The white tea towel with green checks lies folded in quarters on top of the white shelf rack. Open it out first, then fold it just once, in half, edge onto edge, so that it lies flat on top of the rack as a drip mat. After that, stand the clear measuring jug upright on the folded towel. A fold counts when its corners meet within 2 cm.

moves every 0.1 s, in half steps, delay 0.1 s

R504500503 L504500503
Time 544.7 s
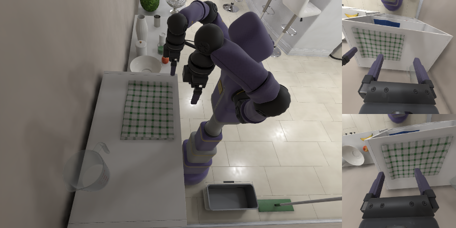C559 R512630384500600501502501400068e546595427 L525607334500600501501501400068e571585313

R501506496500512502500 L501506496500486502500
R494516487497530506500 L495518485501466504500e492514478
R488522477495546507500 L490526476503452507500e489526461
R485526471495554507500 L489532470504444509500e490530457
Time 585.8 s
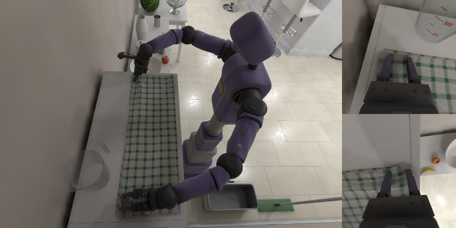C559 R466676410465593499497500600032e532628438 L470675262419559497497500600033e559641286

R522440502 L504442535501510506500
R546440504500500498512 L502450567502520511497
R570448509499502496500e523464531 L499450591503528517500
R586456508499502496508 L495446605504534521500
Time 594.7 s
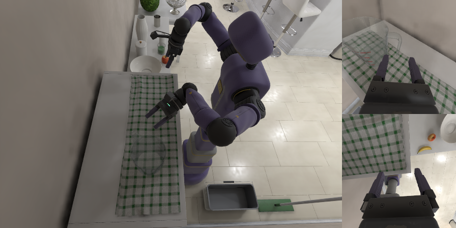C559 R508648412474597499499500600068e551611459 L491645327424534444441500581045e547612303

hold
L502498498
hold
hold
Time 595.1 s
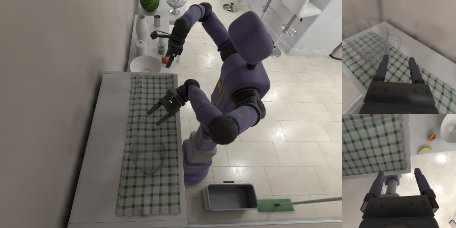C559 R508648412474597499499500600068e551611459 L493642328424534444441500580045e547611303

hold
hold
hold
L503500496
L501500496
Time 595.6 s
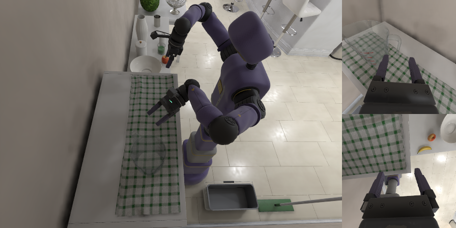C559 R508648412474597499499500600068e551611459 L493642328424534444441500581045e547611303

hold
hold
L508498503500502498508
L519490518506510489500
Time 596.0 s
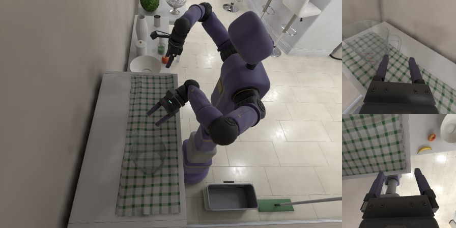C559 R508648412474597499499500600068e551611459 L493642328424534444441500581045e547611303

L531482530512518480512
L538480537515522474500
L537480539515524472508
L537480539515524472500
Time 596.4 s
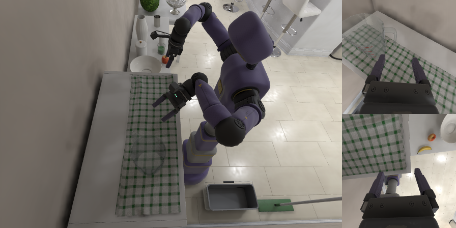C559 R508648412474597499499500600068e551611459 L499638334424551459453501588067e551608301

L536480537515522474500
L522488522509514485500
L509496508503506494500
hold
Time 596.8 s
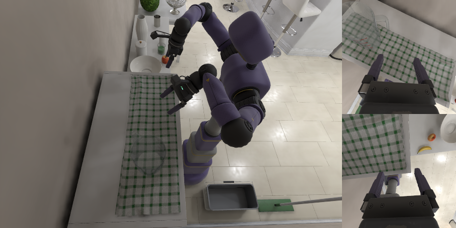C559 R508648412474597499499500600068e551611459 L505635341428564473465500594068e554606300

hold
hold
hold
hold
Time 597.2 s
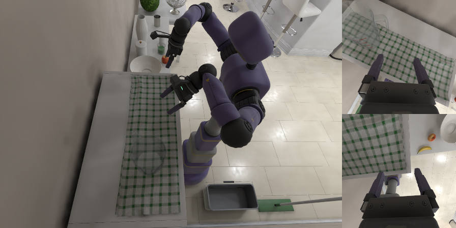C559 R508648412474597499499500600068e551611459 L505635341428564473465500594068e554606300

hold
hold
hold
hold
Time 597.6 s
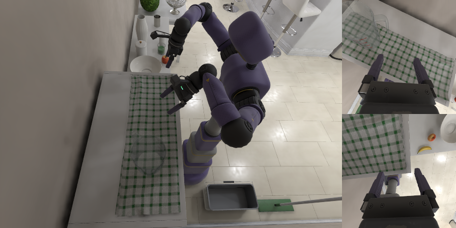C559 R508648412474597499499500600068e551611459 L505635341428564473465500594068e554606300

done
